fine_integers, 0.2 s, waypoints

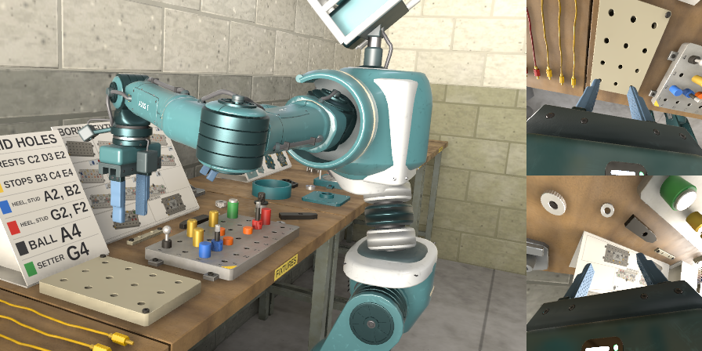R 514 -152 124, 35 35 -87, -70 71 0, 76. L 329 410 167, 0 1 -100, 0 -100 -1, 50. Base. Camera -266 1133 431, 42 -89 -20, -90 -44 6
51407,-15173,12427,-10078,24491,2740,7628,32948,40966,16727,-31361,34,-45,5010,0,0,0

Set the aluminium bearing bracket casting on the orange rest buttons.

56391,-20167,12424,-7410,25298,2047,7628,32940,40961,16706,-31359,35,-36,5010,0,-1,0
